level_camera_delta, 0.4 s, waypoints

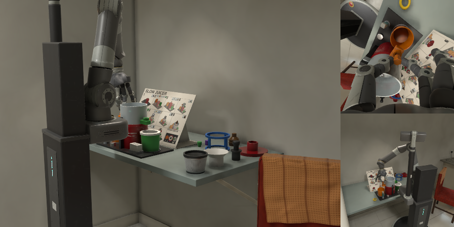R -257 369 2331, 10 99 -4, 31 1 95, 13, tips 0 -19 175, 30 95 176, 0 17 177, -30 95 177. Base. Camera 1317, 0 17 98, 100 1 0

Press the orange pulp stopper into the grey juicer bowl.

R502509500500500500487t500527486i500500500m500459476r500500500 B501500500
